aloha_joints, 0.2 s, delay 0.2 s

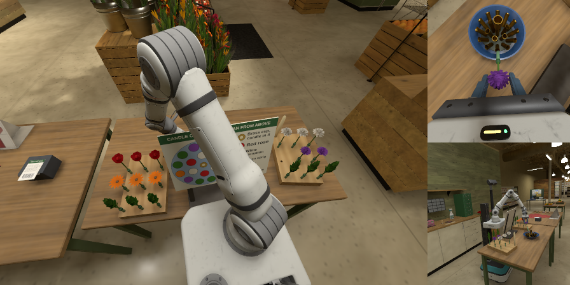R joints -30 37 114 -45 39 -61, 527 158 174, 22 -39 -89, -78 -62 8, 45. Torso joints 608. Base. Head -14 54. Camera -5 132 830, 57 -14 -81, -24 -97 0
[-0.532, 0.638, 1.988, -0.793, 0.687, -1.065, 0.41, 0.608, 0.000, 0.000, 0.000, -0.239, 0.940]

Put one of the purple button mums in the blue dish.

[-0.517, 0.655, 1.980, -0.808, 0.674, -1.062, 0.39, 0.608, 0.000, 0.000, 0.000, -0.238, 0.940]
